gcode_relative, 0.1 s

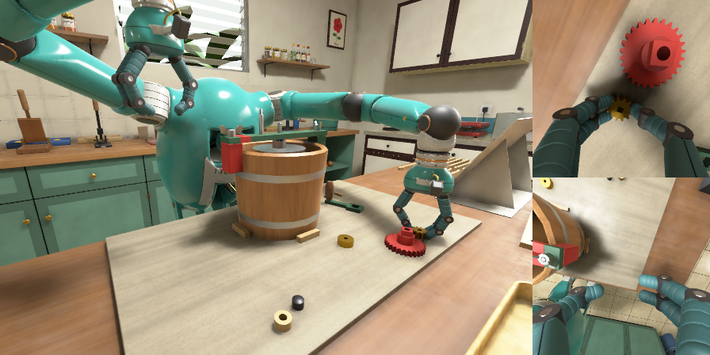R 431 -284 287, -2 -1 -100, 29 -96 0, 44, tips 0 -31 137, 12 30 138, -12 30 138. L 678 183 29, 1 -1 -100, -87 -49 0, 21, tips 0 20 145, 12 -18 146, -12 -19 146. Base. Camera 889 -399 296, -78 56 -28, 59 81 0

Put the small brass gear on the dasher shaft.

T1 G91 G1 X0.0 Y0.0 Z0.0 A0.0 B0.0 C0.0 S119.6
T1 M100 (thumb) 0.0 -11.1 -1.1
T1 M100 (index) 0.0 9.6 -1.0
T1 M100 (middle) 0.0 10.5 -1.0
T2 G91 G1 X0.0 Y0.0 Z0.0 A0.0 B0.0 C0.0 S6.5
